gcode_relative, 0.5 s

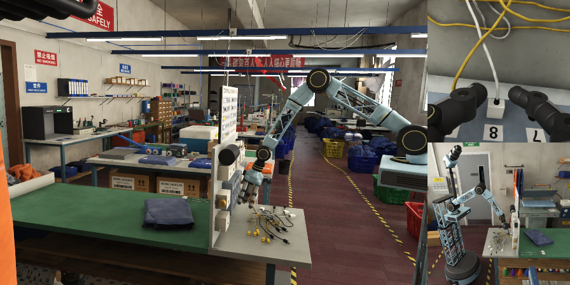R 810 151 136, 29 12 -95, -38 92 0, 24, tips 0 -26 177, 30 124 157, 0 22 178, -30 122 159. Base. Camera 139 1655 702, 50 -85 -15, -86 -51 3

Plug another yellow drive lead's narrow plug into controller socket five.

G91 G1 X-69.1 Y-5.8 Z44.8 A-1.3 B3.8 C-1.1 S50.7
M100 (thumb) 0.0 -14.7 -0.8
M100 (middle) 0.0 14.6 -0.7
M100 (ring) 0.0 0.6 0.1
